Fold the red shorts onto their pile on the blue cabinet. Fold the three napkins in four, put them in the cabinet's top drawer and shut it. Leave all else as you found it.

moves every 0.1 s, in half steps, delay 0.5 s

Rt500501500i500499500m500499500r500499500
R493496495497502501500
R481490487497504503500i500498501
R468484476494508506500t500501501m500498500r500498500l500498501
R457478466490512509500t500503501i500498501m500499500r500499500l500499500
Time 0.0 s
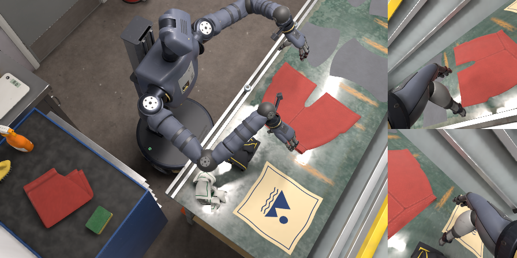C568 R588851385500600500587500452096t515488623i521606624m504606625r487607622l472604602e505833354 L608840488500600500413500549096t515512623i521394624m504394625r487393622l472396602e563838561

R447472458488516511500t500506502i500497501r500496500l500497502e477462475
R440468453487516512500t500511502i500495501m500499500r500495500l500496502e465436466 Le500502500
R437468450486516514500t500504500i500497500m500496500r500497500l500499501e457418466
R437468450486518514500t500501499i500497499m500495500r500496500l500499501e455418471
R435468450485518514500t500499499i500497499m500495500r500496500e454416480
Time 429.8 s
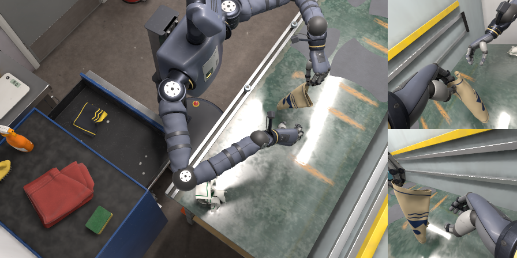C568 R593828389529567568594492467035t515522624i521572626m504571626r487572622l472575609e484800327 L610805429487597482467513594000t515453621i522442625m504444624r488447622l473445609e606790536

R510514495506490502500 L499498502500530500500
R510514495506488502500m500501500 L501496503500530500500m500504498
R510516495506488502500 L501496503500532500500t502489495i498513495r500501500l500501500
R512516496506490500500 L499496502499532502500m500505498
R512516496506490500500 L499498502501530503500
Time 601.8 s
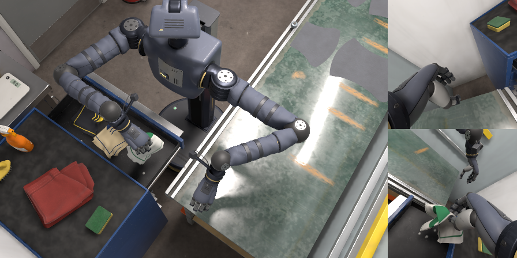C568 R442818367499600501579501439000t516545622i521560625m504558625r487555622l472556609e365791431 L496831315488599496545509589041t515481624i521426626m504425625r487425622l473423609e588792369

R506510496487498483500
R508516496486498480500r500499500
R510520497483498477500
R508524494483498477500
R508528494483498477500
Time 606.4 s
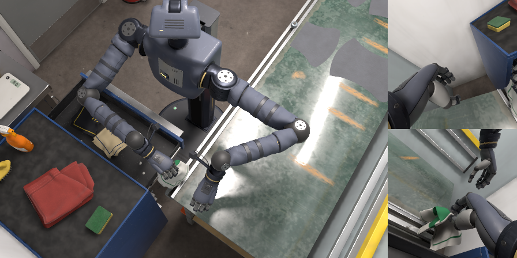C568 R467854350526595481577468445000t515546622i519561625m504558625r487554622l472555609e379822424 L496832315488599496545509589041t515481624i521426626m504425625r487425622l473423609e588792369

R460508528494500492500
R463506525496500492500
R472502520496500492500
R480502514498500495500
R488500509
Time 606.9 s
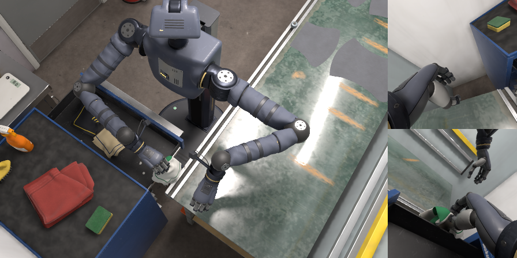C568 R458859357533591476574459447000t515546621i519561625m504558625r487554622l472555609e371829437 L496832315488599496545509589041t515481624i521426626m504425625r487425622l473423609e588792369

Re495494502
hold
hold
hold
R500500500
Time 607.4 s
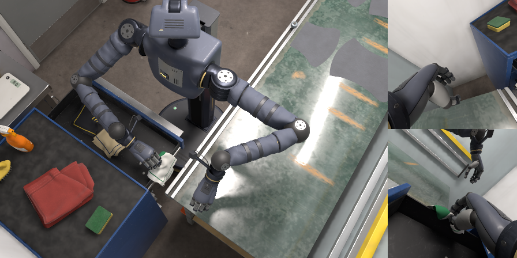C568 R451860362538588472572453448000t515546621i519561625m504558625r487554622l472555609e365832448 L496831315488599496545509589041t515481624i521426626m504425625r487425622l473423609e588792369

hold
hold
hold
hold
R496502505
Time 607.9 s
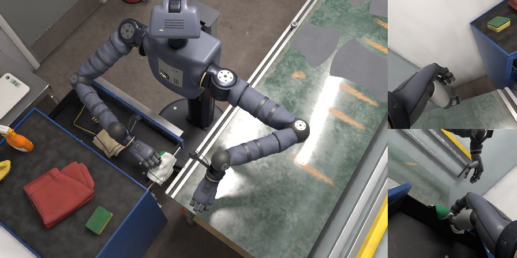C568 R450860362538588473572453448000t515546621i519561625m504558625r487554622l472555609e364831449 L496832315488599496545509589041t515481624i521426626m504425625r487425622l473423609e588792369

R490502509498500499500
R483504513499500497500
R479508516499500497500
R478512520499500497500
R476512519497500497500
R474514519
R474514519
R474516519
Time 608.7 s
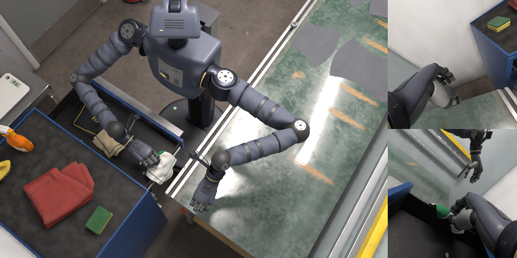C568 R448860364539588472571452449000t515546621i519561625m504559625r487554622l472555609e363832451 L496832315488599496545509589041t515481624i521426626m504425625r487425622l473423609e588792369

R474516519502500501500
R477516517
R482514515
R486514510502500501500
R489510507
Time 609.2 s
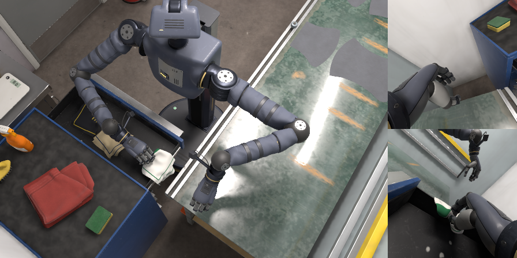C568 R442864369540587471571450450000t515546621i519561625m504558625r487554622l472555609e361834460 L496831315488599496545509589041t515481624i521426626m504425625r487425622l473423609e588792369

hold
hold
R500500500
hold
hold
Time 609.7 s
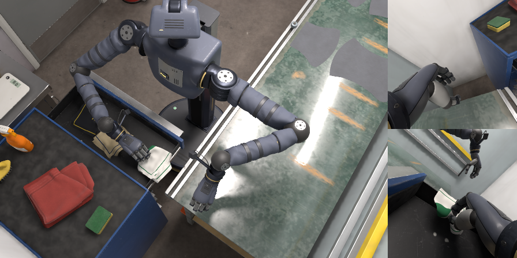C568 R436868373540587472571451449000t515546621i519561625m504558625r487554622l472555609e360836466 L495831316488599496545509589041t515481624i521426626m504425625r487425622l473423609e588792369

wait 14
R501498498499500504500
R503494497495502507500
R508492496494506511500e489476488
R510490495493506514500
R510486491492508516500
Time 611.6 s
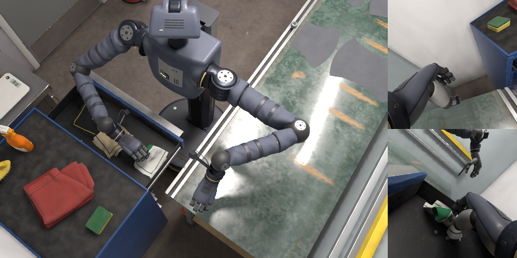C568 R435869373540587472571451449000t515546621i519561625m504558625r487554622l472555609e360836467 L496831315488599496545509589041t515481624i521426626m504425625r487425622l473423609e588792369

R514482490491508518500
R517480489491508518500
R515478488491508518500
R515478488490508518500
R515476486489508519500
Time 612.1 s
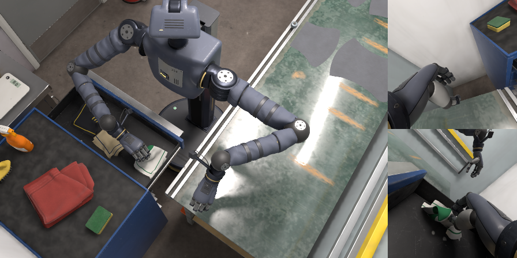C568 R436868373533589468572454448000t515546622i519561625m504558625r487554622l472555609e358832464 L495831315488599496545509589041t515481624i521426626m504425625r487425622l473423609e588792369

R517472487489508519500
R517470487490506518500
R517472487490506516500
R515472486490506516500
R512478489493504513500
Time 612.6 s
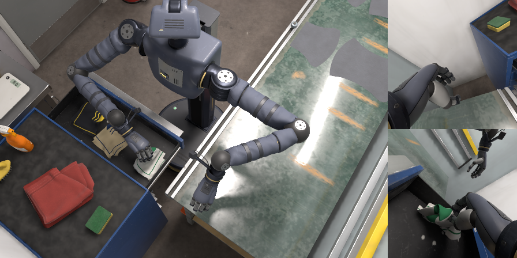C568 R440862369514590458576463446000t515546622i519561625m504558625r487554622l472555609e360832459 L496831315488599496545509589041t515481624i521426626m504425625r487425622l473423609e588792369

R509484493495502509500
R505490498496502505500
hold
hold
hold
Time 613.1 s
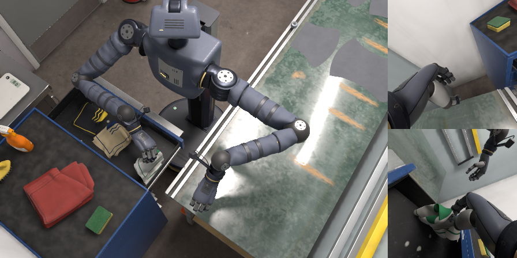C568 R443855365498587450578470445000t515546622i519561625m504558625r487554622l472555609e365835451 L496831315488599496545509589041t515481624i521426626m504425625r487425622l473423609e588792369

hold
hold
hold
hold
hold
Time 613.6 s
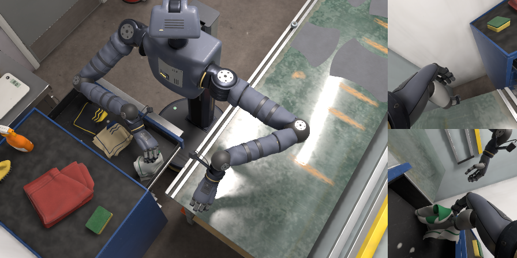C568 R445852364492585447578472444000t515546622i519561625m504558625r487554622l472555609e367835449 L496831315488599496545509589041t515481624i521426626m504425625r487425622l473423609e588792369

R498494499504500499500
R500488500509498499500
R500478500515496501500
R497474501519496500500
R497470503521498501500
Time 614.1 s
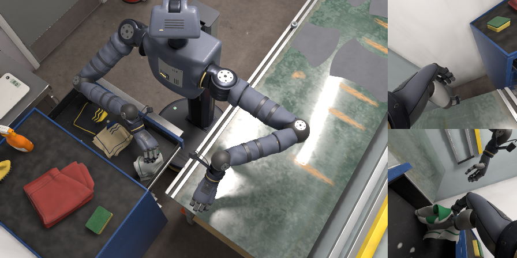C568 R445852364492585447578472444000t515546622i519561625m504558625r487554622l472555609e367835449 L496831315488599496545509589041t515481624i521426626m504425625r487425622l473423609e588792369

R494470504523498500500
R492470506525496500500t504526486
R491474507525496500500
R488476511524498504500
R483478513523500508500r500499500
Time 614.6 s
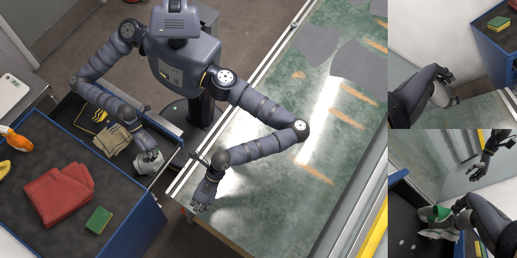C568 R444848364493590458579479443000t515546622i519561625m504558625r487554622l472555609e365829444 L496832315488599496545509589041t515481624i521426626m504425625r487425622l473423609e588792369

R477480517522500510500m500490495
R470482524522500510500
R463486525524502511500
R461488527525502509500
R461490527522500510500
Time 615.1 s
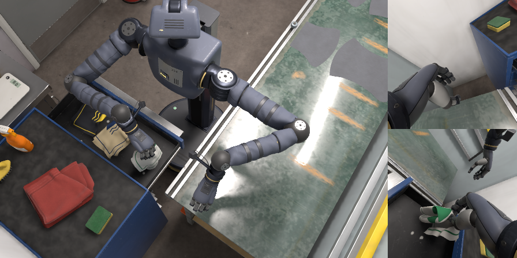C568 R441841367492597479581494442000t515546622i519561625m504558625r487554622l472555609e365818437 L496832315488599496545509589041t515481624i521426626m504425625r487425622l473423609e588792369

R461494527522500510500e489472507
R463498527521502514500
R465504528518502515500
R463506527517502517500
R463508527516502516500
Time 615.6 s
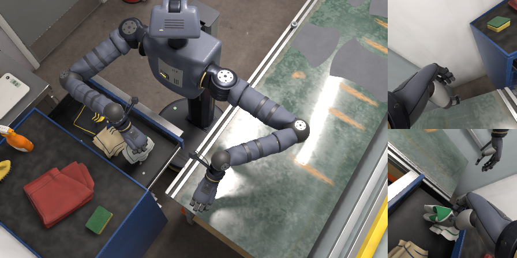C568 R432837375483599500580514442000t515546622i518561625m504558625r487553622l472555609e363809436 L496831315488599496545509589041t515481624i521426626m504425625r487425622l473423609e588792369

R465510526514502515500
R469512523514500514500
R474510519511500510500
R481508512508500507500
R491504507
